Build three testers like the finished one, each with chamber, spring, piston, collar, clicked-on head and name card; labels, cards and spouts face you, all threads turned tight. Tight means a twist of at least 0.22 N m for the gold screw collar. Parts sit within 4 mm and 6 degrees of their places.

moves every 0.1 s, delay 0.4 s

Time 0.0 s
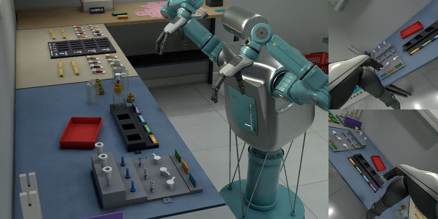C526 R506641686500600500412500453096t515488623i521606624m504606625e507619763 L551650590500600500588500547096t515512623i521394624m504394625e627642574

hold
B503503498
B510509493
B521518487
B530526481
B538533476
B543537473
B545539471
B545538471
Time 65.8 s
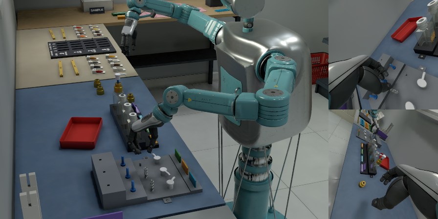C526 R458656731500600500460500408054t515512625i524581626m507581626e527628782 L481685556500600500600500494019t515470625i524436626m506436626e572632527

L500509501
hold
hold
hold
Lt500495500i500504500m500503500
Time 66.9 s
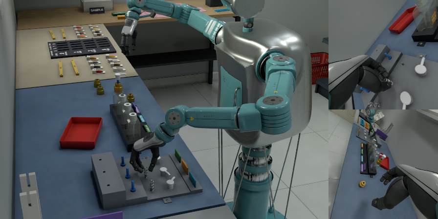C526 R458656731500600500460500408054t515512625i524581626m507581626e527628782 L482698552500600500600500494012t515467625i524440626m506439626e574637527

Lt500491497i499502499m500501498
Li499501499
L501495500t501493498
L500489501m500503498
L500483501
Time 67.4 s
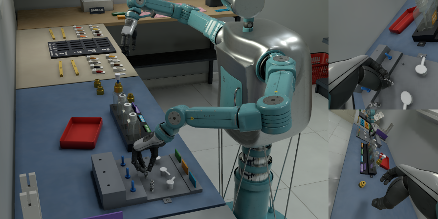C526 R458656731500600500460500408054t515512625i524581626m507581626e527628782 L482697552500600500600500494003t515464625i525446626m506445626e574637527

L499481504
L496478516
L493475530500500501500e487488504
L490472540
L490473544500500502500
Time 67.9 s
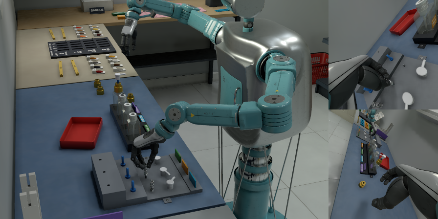C526 R458656731500600500460500408054t515512625i524581626m507581626e527628782 L482693552500600500600500494003t515461625i524444626m506443625e574636527

L489474547500500502500
L489475548500500503500
L489476549501500503500e470488517
L489477548501500503500e471484519
L489478548500500503500
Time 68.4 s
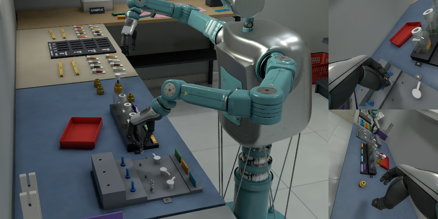C526 R458656731500600500460500408054t515512625i524581626m507581626e527628782 L478680568498600500600502494003t515461625i524444626m506443625e567631529

L489480549500500503500
L489481550501500503500
L488481551501500503500
L488484551e471487535
L489489550500500502500e473488537
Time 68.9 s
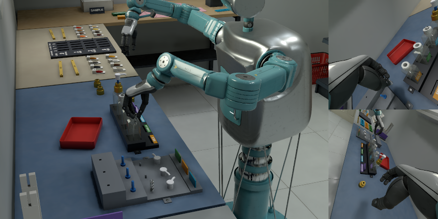C526 R458656731500600500460500408054t515512625i524581626m507581626e527628782 L472667594493600500600507494003t515461625i524444626m506443625e551624539

L490501546500500503500e477495534
L492513538
L495519522i499504498m500502499
L498519507
L500512500
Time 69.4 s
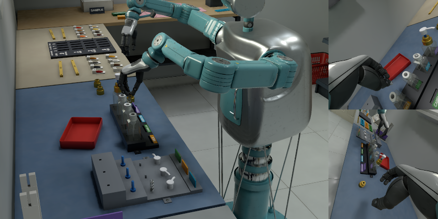C526 R458656731500600500460500408054t515512625i524581626m507581626e527628782 L466659621488599501599512495003t515461625i524444626m506443625e535618556

L501505499500500501500
hold
hold
hold
L500501500
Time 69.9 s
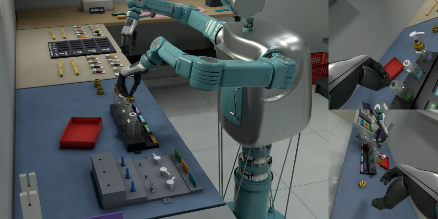C526 R458656731500600500460500408054t515512625i524581626m507581626e527628782 L463666631487599501599513495003t515462625i524445625m506443625e529621564

L500502500
L501504500
L501506500
L502509499
L501508500
L499506500
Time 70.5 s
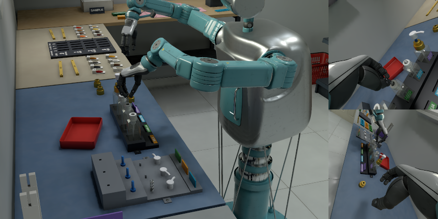C526 R458656731500600500460500408054t515512625i524581626m507581626e527628782 L464667631486599501599514495003t515461625i524445625m506443625e529622564

hold
hold
L500500500
hold
hold
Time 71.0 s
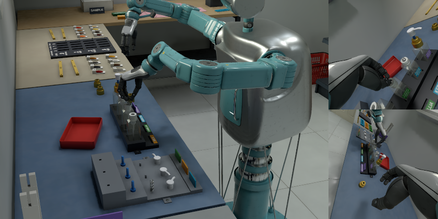C526 R458656731500600500460500408054t515512625i524581626m507581626e527628782 L464670631486599501599514495003t515461625i524445625m506443625e529624564

hold
hold
L497505500499500494500t501496499i499502500m500502500
L495509500499500489500t500499500i500501500m500501500
L495509501499500490500t500501500i500499500m500499500
L497506501500500494500t500501500
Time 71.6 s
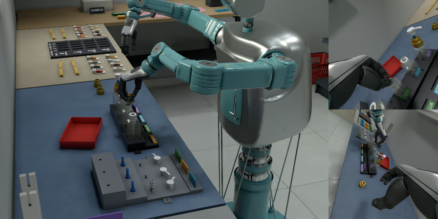C526 R458656731500600500460500408054t515512625i524581626m507581626e527628782 L464671631486599501599514495003t515461625i524445625m506443625e529624564

L499503501500500497500t500502500i500498500m500498500
L499499500t500503500i500497500m500497500
L500493500t500507500i500493500m500493500
L500487497m500495500
L503486486m500498500
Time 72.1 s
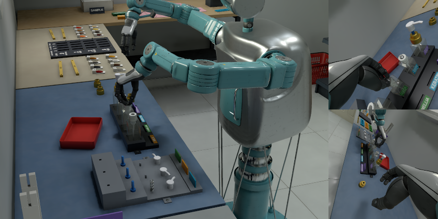C526 R458656731500600500460500408054t515512625i524581626m507581626e527628782 L463674631499600500600501495006t515463625i525443626m507442625e527625567

L507489472e514492476
L511496459i499500500e520496467
L513502451e526503460
L513506447e529507460
L513507447e531507463
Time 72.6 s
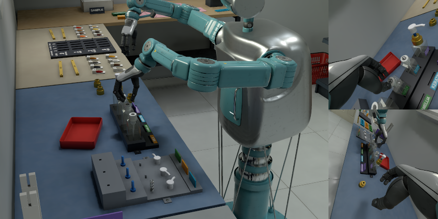C526 R458656731500600500460500408054t515512625i524581626m507581626e527628782 L463670629500600500600500495019t515470625i524437625m507436625e528623566

L514507447e533505467
L514509448
L513510448
L513510448
L513510448
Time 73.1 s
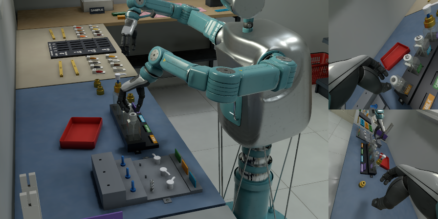C526 R458656731500600500460500408054t515512625i524581626m507581626e527629782 L469670604499600500600501495019t515470625i523436625m507436625e542624546

L513511448
L513512448e533505485
L513513448e531503488
L513514448
L513516449
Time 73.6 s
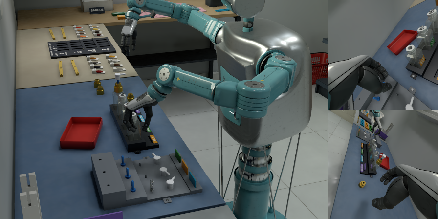C526 R458656731500600500460500408054t515512625i524581626m507581626e527628782 L477675576499600500600501495019t515470625i523436625m507436625e561629532

L513518450
L512521454
L508525469
L504527485
L501523495
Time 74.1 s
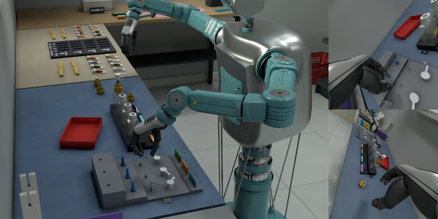C526 R458656731500600500460500408054t515512625i524581626m507581626e527628782 L484683548500600500600500495019t515470625i523436625m507436625e577632526

L500517499
L500509500
hold
hold
hold
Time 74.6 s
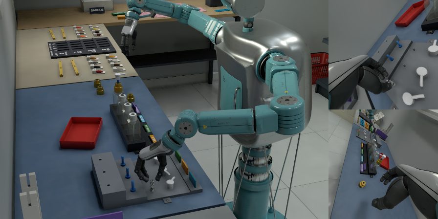C526 R458656731500600500460500408054t515512625i524581626m507581626e527628782 L487695534500600500600500495019t515470625i523436625m507436625e582637525

hold
hold
L500500501
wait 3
Lt500493500i500505500m500505500
hold
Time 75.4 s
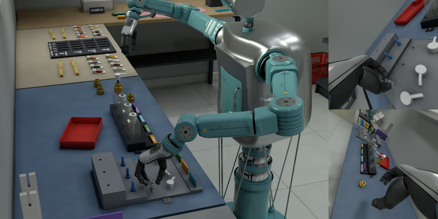C526 R458656731500600500460500408054t515512625i524581626m507581626e527628782 L487697534500600500600500495019t515470625i523436625m507436625e582637525

Lt500493499i500506500m500505500
Lt500493499i500506500m500505500
L500500499i500506500m500505500
Lt500500499i500502500m500501500
Lt501496498i499502498m500502498
Lt501494498
L500497500t501493498i500502499
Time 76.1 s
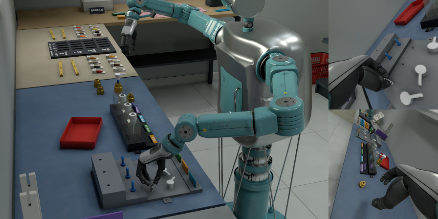C526 R458656731500600500460500408054t515512625i524581626m507581626e527628782 L487698534500600500600500495005t515463625i524443626m507442626e582637525

L500492500
L500486501t500495499
L500483502i499504499m499503499
L498481509
L495479523e494490501
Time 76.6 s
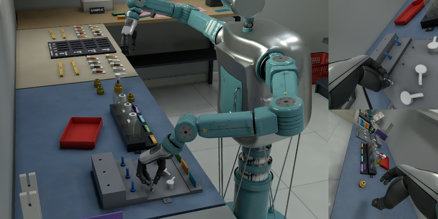C526 R458656731500600500460500408054t515512625i524581626m507581626e527628782 L487697534500600500600500495004t515462624i524444625m507443625e582637525

L491477536500500501500
L490478545500501502500
L489479548501500503500
L489481549501500503500
L489481549500500503500
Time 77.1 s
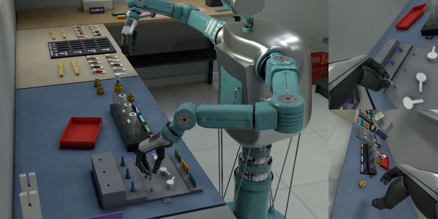C526 R458656731500600500460500408054t515512625i524581626m507581626e527628782 L486688539500600500600500495003t515462624i524445625m506443625e582634525

L489482550500500503500e472490510
L489483550500500503500e472489511
L489484550501500503500e470490514
L489484551501501503500
L489486551500500503500
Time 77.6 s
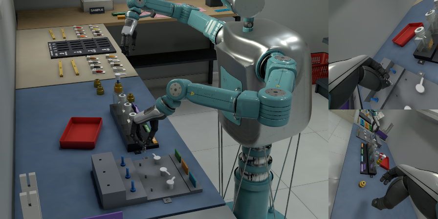C526 R458656731500600500460500408054t515512625i524581626m507581626e527628782 L481677564495600500600505495003t515462624i524445625m506443625e572631527

L489488550500500503500
L489489550500500503500
L491493542e472492524
L493499529500500501500e481494518
L496502516
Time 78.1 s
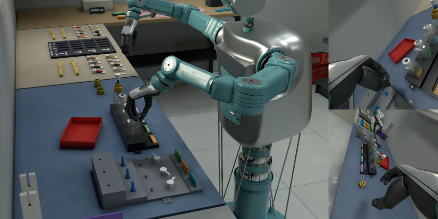C526 R458656731500600500460500408054t515512625i524581626m507581626e527628782 L474669591489599500599511495003t515462624i524445625m506443625e555626536

hold
hold
Lm501502500
hold
L500501501
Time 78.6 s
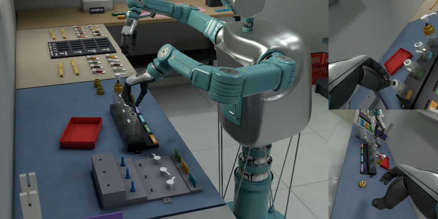C526 R458656731500600500460500408054t515512625i524581626m507581626e527628782 L470666610486599500599514495003t515462624i524445625m506443625e542623547

hold
L499502501
L499503501
L500505501
L502508500
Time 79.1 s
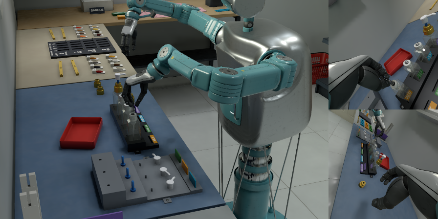C526 R458656731500600500460500408054t515512625i524581626m507581626e527628782 L470666610486599500599514495003t515462624i524445625m507443626e542624547

L502509500
L501509500
L499507500
hold
hold
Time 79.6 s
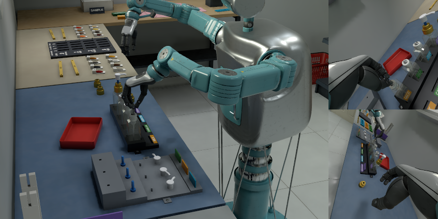C526 R458656731500600500460500408054t515512625i524581626m507581626e527628782 L470668610486599500599514494003t515462624i524445625m507443626e541625547

hold
hold
hold
hold
hold
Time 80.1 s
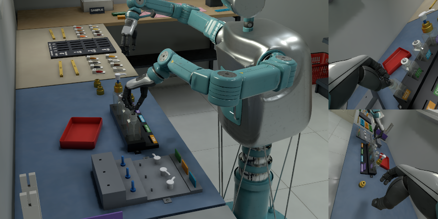C526 R458656731500600500460500408054t515512625i524581626m507581626e527628782 L470670610486599500599514495003t515462624i524445625m507443626e541626547

hold
Lt502495498m499503498
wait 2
L500499500
L500494500
L500491500
L500490500
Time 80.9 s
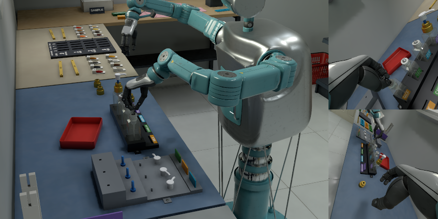C526 R458656731500600500460500408054t515512625i524581626m507581626e527628782 L470670610486599500599514495003t515462624i524445625m506443625e541626547

L500493500
hold
hold
hold
L501502500499500502500
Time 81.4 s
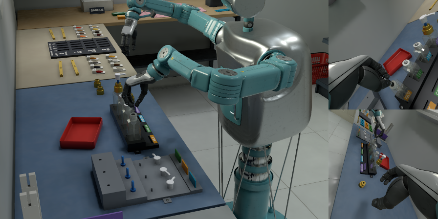C526 R458656731500600500460500408054t515512625i524581626m507581626e527628782 L470666610486599500599514494003t516462624i524445626m506443625e541624547

L501504501497500503500
L501505501497500503500
L500504501497500503500
L500503501
L500502501499500501500
hold
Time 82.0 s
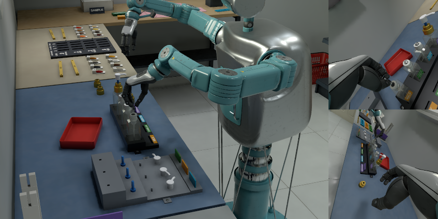C526 R458656731500600500460500408054t515512625i524581626m507581626e527628782 L470667610484599498599516494003t516462624i524445626m506443625e541624547

hold
hold
hold
L500500499
hold
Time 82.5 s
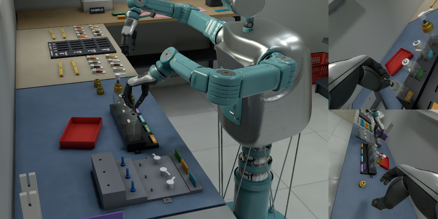C526 R458656731500600500460500408054t515512625i524581626m507581626e527628782 L470668611481598495598519494003t516462624i524445626m506443625e541625548

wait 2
L501501500499500502500
L501502501497500503500t500495499m500502500
L501503501
L501504501
L501506500
L501508500
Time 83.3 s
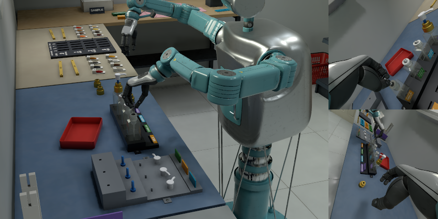C526 R458656731500600500460500408054t515512625i524581626m507581626e527628782 L470668610480598495598520494003t516462624i524445626m506443625e541625547

L501509500e499502501
L500509500500500500500e499501501
hold
hold
hold
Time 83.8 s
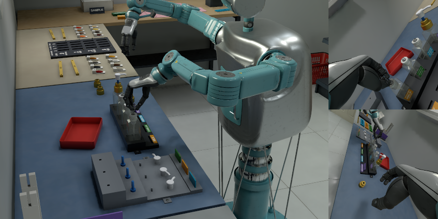C526 R458656731500600500460500408054t515512625i524581626m507581626e527628782 L470670611478597493597521493003t515462624i524445626m506443626e540626548

L499501500
L499500500
L500496500
L500492500
L500490500
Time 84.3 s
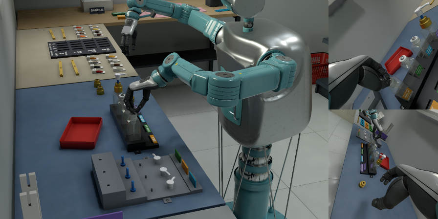C526 R458656731500600500460500408054t515512625i524581626m507581626e527628782 L471673611478597493597522493003t515462624i524445625m506443626e540627548

L500490500
hold
hold
hold
L499500499499500498500
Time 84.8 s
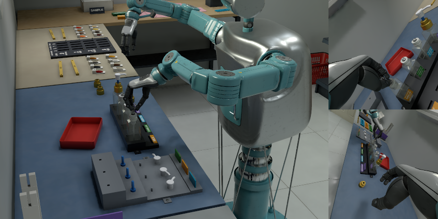C526 R458656731500600500460500408054t515512625i524581626m507581626e527628782 L470670611478597493597522493003t515462624i524445625m506443626e540625548

L499501499498500496500
L498502499498500495500
L498503499498500495500
hold
hold
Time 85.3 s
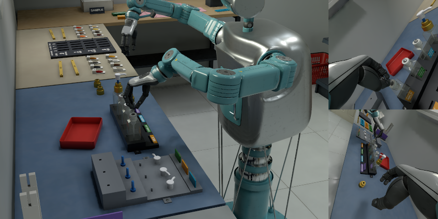C526 R458656731500600500460500408054t515512625i524581626m507581626e527628782 L470669610479597492598520493003t515462624i524445625m506443626e540624548

Lm500503498
hold
hold
L500501500
L500503500
